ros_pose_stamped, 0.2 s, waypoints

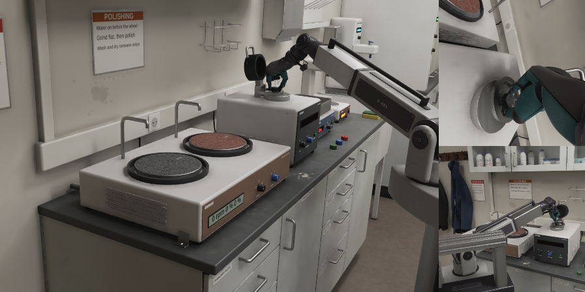R 291 -732 288, -11 -41 -90, 97 -26 0, 10, tips 14 23 122, 16 63 122, 7 32 73, -8 30 66, -17 31 58. Camera 1040 1169 661, -25 -92 -30, -97 26 3
pose: {position: {x: 0.2907, y: -0.7318, z: 0.2881}, orientation: {x: 0.775, y: 0.593, z: -0.175, w: 0.132}}
gripper: {position: 0.0100}
thumb: {thumb_x: 0.0137, thumb_y: 0.0229, thumb_z: 0.1220}
index: {index_x: 0.0157, index_y: 0.0632, index_z: 0.1224}
middle: {middle_x: 0.0066, middle_y: 0.0325, middle_z: 0.0729}
ring: {ring_x: -0.0077, ring_y: 0.0296, ring_z: 0.0658}
little: {little_x: -0.0168, little_y: 0.0310, little_z: 0.0584}

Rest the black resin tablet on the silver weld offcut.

pose: {position: {x: 0.2909, y: -0.7310, z: 0.2846}, orientation: {x: 0.770, y: 0.599, z: -0.174, w: 0.133}}
gripper: {position: 0.0000}
thumb: {thumb_x: 0.0142, thumb_y: 0.0291, thumb_z: 0.1208}
index: {index_x: 0.0161, index_y: 0.0582, index_z: 0.1219}
middle: {middle_x: 0.0066, middle_y: 0.0325, middle_z: 0.0719}
ring: {ring_x: -0.0080, ring_y: 0.0298, ring_z: 0.0643}
little: {little_x: -0.0158, little_y: 0.0310, little_z: 0.0584}
